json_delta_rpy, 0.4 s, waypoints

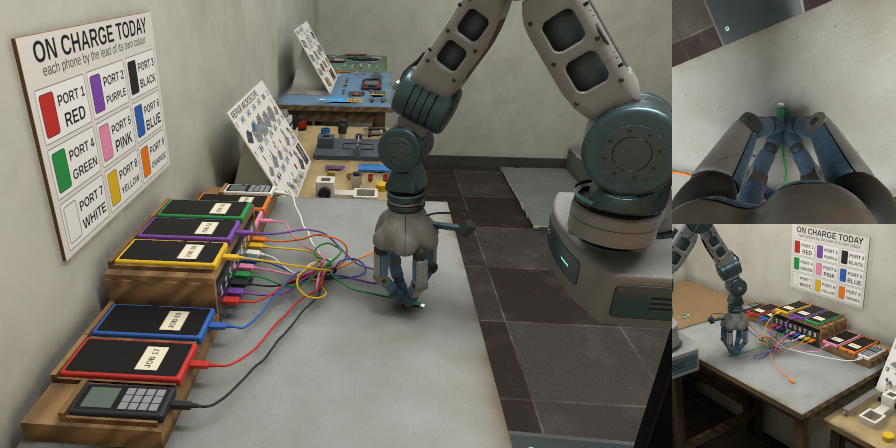R 409 49 25, -5 0 -100, 87 48 -5, 2, tips 0 -10 158, 11 0 158, 0 11 158, -10 0 159. Base. Camera 433 862 530, 11 -90 -42, -99 -12 0

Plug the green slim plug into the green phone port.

{"arm": {"position": {"x": 0.4, "y": -0.2, "z": -3.3}, "rotation": {"roll": -2.2, "pitch": 3.3, "yaw": -0.5}, "grip": 0.05, "thumb": {"thumb_x": 0.0, "thumb_y": -4.9, "thumb_z": -1.1}, "index": {"index_x": 5.0, "index_y": 0.0, "index_z": -1.3}, "middle": {"middle_x": 0.0, "middle_y": 5.1, "middle_z": -1.3}, "ring": {"ring_x": -5.0, "ring_y": 0.0, "ring_z": -1.0}}}
